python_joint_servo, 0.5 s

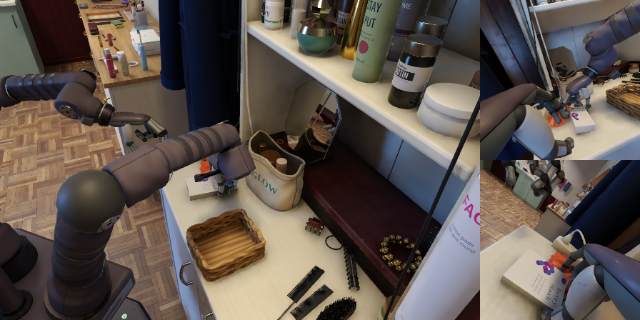R joints -25 -14 -45 113 20 48 -77, 444 -381 26, 17 13 -98, 77 60 22, 42, tips 15 1 140, 15 80 141, 7 35 73, -9 34 63, -22 33 57. L joints 22 51 91 107 106 -41 -132, 387 -210 132, -9 -51 -85, -66 67 -33, 32, tips 15 -18 140, 24 -66 140, 6 -66 141, -9 -33 70, -22 -32 63. Torso joints 322. Camera -257 -706 724, 74 26 -62, 35 -94 1
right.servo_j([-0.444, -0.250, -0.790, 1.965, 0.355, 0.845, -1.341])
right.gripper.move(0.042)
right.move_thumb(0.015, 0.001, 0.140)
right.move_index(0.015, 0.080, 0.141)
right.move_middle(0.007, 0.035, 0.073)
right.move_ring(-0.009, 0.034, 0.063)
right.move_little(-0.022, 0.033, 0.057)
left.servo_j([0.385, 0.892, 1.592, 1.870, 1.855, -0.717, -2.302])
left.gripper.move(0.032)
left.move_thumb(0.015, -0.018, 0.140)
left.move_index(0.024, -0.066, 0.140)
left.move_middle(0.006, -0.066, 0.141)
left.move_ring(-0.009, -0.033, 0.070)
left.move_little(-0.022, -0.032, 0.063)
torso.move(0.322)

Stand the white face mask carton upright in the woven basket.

right.servo_j([-0.414, -0.268, -0.725, 1.966, 0.312, 0.855, -1.275])
right.gripper.move(0.027)
right.move_thumb(0.015, 0.004, 0.140)
right.move_index(0.016, 0.076, 0.140)
right.move_little(-0.022, 0.033, 0.058)
left.move_index(0.024, -0.065, 0.141)
left.move_ring(-0.009, -0.033, 0.071)
